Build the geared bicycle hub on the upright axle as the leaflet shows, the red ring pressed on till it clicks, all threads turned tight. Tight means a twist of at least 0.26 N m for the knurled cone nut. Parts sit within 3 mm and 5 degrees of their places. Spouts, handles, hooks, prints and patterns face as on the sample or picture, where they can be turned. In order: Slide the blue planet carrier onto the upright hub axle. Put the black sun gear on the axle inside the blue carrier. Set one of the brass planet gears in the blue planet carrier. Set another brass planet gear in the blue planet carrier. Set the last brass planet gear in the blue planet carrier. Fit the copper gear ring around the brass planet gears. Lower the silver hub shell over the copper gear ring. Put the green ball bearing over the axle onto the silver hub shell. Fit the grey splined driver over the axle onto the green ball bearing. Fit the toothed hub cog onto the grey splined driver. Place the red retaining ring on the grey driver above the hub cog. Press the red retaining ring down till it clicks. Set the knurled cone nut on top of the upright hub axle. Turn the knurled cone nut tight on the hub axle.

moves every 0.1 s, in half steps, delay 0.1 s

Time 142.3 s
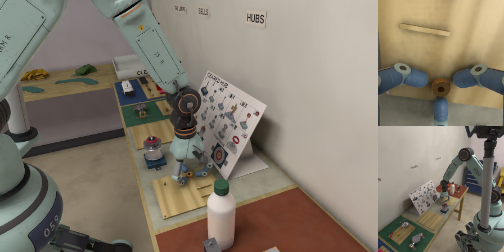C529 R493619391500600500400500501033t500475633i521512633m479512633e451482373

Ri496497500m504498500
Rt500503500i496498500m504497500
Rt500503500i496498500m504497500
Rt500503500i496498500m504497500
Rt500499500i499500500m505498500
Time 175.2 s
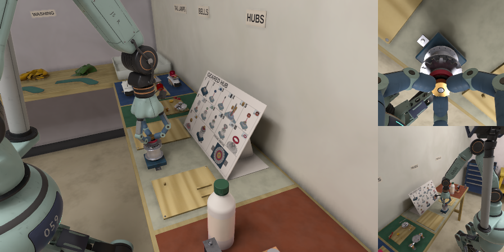C529 R465598413500600500549501413015t500484631i513508631m486507632e427466376

R500498500500546500500
R500498500500546500500
R500498500500536500500
hold
R500498500498504500500t500513491i481490485m518489484
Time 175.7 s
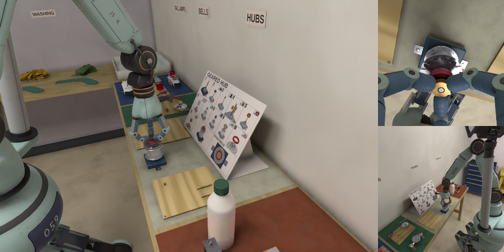C529 R465598413500600501514501401015t500484631i513508631m487508632e427466376

Rt500515489i479489482m520488481
Rt500517487i477488479m522487478
Ri476487478m523486478
R500496500500508500500t500517487
R500496500500524500500
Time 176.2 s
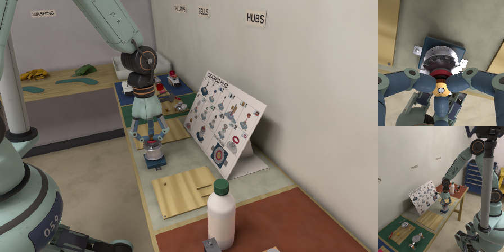C529 R465599413500600500512500401014t500485631i513508631m487508631e427466376

R502496500500536500500
R502496500500540500500
R502496500500532500500
Ri475490478
hold
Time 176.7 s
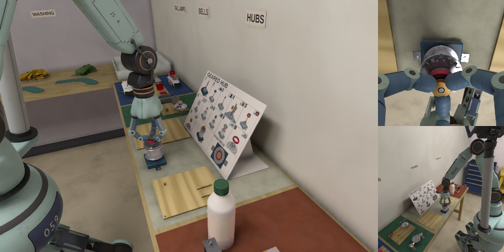C529 R465599413500600500484500401014t500485631i514505631m489510631e427466376

R500496500
Ri474491479m521483478
R502496500500498500500t500509494i485495491m512490491
R502496500500494500500t500499500i499499500m501500500
R500496500500470500500t500498500i501501500m499501500
R500498500500434500500t500496499i503502499m497502499
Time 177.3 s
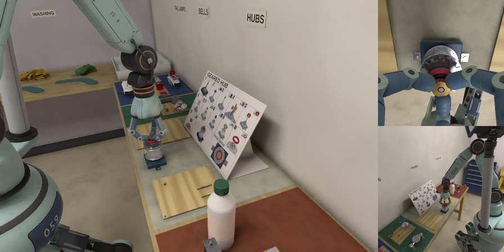C529 R465598413500600500501500400019t500482632i516507633m487511632e427466376

R500500500500408500500t500496499i503501499m497502499
R500500500500400500500
R500500500500398500500t500499500i502501500
R500500500500398500500t500499501i501502500m498499500
R500500500500400500500t500504502i495500501m502496501
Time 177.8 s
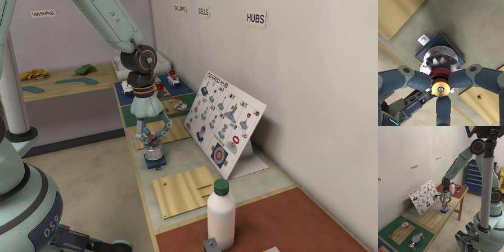C529 R465598413500600500576500435025t500479631i519508632m484512632e427466376

R500500500500398500500i496500501m502496501
R500500500500422500500t500505501i496499501m503497501
R500500500500466500500t500504500i495498500m499499500
R500500500500496500500t500500499i499499499m501499499
R500502500500506502500t500507495i489493492m512494492
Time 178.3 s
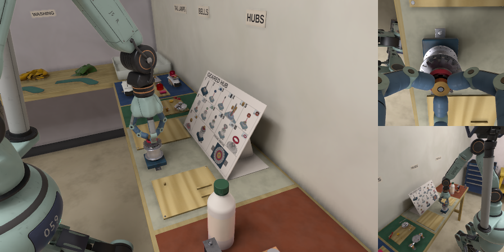C529 R465598414501600500598500482019t500483633i514509633m484509633e427466376

R500502498500514502500t500514489i481488483m521489483
R500500500500530500500
R500498500500542500500t500515489i480488482m521489482
R500498500500546500500t500517488i478488480m523488480
R500498500500546500500t500516489i478489481m521487482
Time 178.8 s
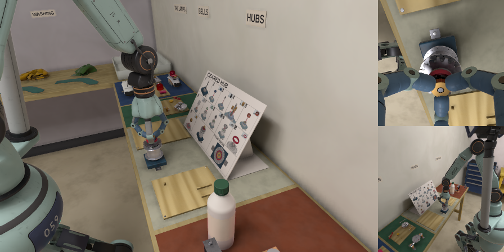C529 R465598413500600500589500454014t500485631i514506631m488509631e427466376

R500496500500546500500t500512492i481492486m516488487
R500496502500546500500t500514490i478492483m517486484
R502498502500546500500t500516488i475492480m518483481
R502498500498536500500t500518487i473492477m519481478
Rt500516488i475495480m517480480
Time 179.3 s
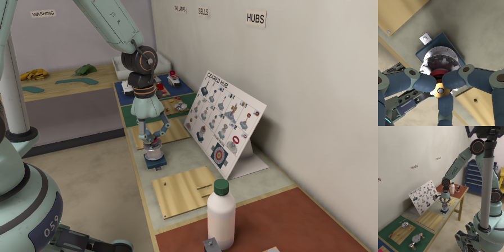C529 R465599413499600500564500423014t500485631i514502631m491512631e428466376

R500496500500504498500t500517487m517479479
Ri473496479m518478478
Ri473496478m517477478
Rt500517487
hold
Ri473497478m517476477
R500494498
Ri473498478m517475476
hold
Ri472499478m516474476
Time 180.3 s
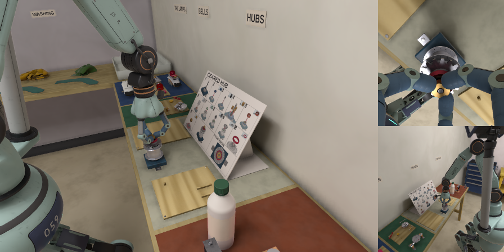C529 R465599413500600500563500422013t500485631i514502631m491512631e427466376

hold
R498494498500504500500
R498494498500512500500i472500478m516473476
R500494498500520500500
R498494498500526500500
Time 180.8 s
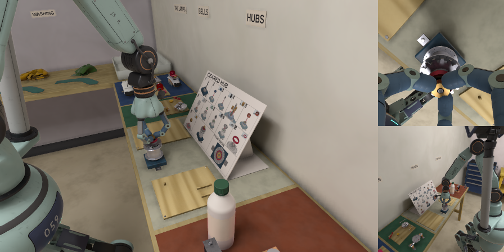C529 R465598413500600500559500419013t500485631i514502631m490512631e428466376

R498494498502526500500t501518486i472501478m516473475
R498494498502518500500
Rt501518486i471502478m515472475
hold
hold
